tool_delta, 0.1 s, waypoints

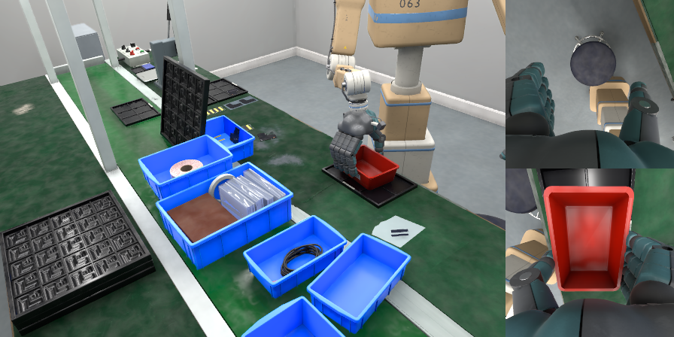R 305 752 1161, 7 98 -16, -90 0 -44, 118, tips 0 -75 180, 43 68 183, 14 68 183, -14 68 183, -43 68 183. L 777 659 986, 0 100 0, -99 0 11, 156, tips 0 97 180, 43 -93 183, 14 -93 183, -14 -93 183, -43 -93 183. Camera 1617, -5 54 84, 100 9 0

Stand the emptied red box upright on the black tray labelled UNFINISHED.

R501500494500500500511t500494500i500509500m500509500r500509500l500509500 L500501499500500500500
